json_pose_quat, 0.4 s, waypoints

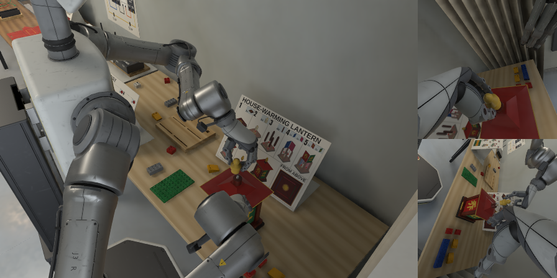R 289 -432 333, 42 -31 -85, 37 92 -15, 104, tips 9 -10 133, 25 112 135, 7 113 135, -11 113 131. L 421 -219 311, -5 1 -100, -61 80 4, 21, tips 14 -25 134, 26 -66 136, 7 -58 132, -11 -47 60. Base. Camera -26 -752 1031, 40 63 -67, 85 -53 1
{"right": {"position": [0.289, -0.432, 0.333], "rotation": [0.241, 0.165, 0.949, -0.121], "gripper": 0.104, "thumb": [0.009, -0.010, 0.133], "index": [0.025, 0.112, 0.135], "middle": [0.007, 0.113, 0.135], "ring": [-0.011, 0.113, 0.131]}, "left": {"position": [0.421, -0.219, 0.311], "rotation": [0.025, 0.320, -0.947, -0.012], "gripper": 0.021, "thumb": [0.014, -0.025, 0.134], "index": [0.026, -0.066, 0.136], "middle": [0.007, -0.058, 0.132], "ring": [-0.011, -0.047, 0.060]}, "base": [0.000, 0.000, 0.000]}

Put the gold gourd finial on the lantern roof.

{"left": {"position": [0.420, -0.220, 0.311], "rotation": [0.026, 0.320, -0.947, -0.010], "gripper": 0.007, "thumb": [0.015, -0.039, 0.131], "index": [0.024, -0.053, 0.132], "middle": [0.006, -0.058, 0.132], "ring": [-0.011, -0.046, 0.060]}}
